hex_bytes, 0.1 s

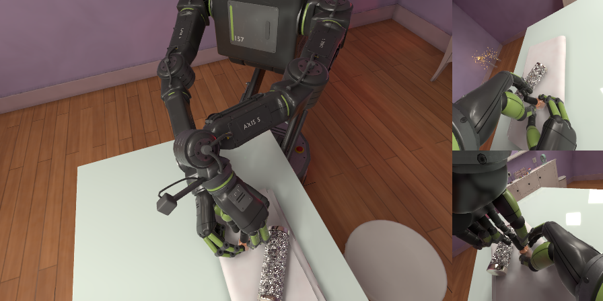R -11 605 231, 77 50 -40, -46 0 -89, 23, tips 15 27 124, 24 64 125, 6 67 125, -10 43 56, -22 42 50. L -4 560 228, 0 100 0, -79 0 61, 26, tips 15 -26 124, 23 -67 126, 7 -67 125, -10 -40 66, -22 -39 60. Camera 655, -6 78 63, 100 7 0

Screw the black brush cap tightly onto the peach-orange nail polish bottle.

800800800800800800E978008008008008008008008008008008008008008008007FD7FB801800800800BBF800800800800800800800800800800800800800800800
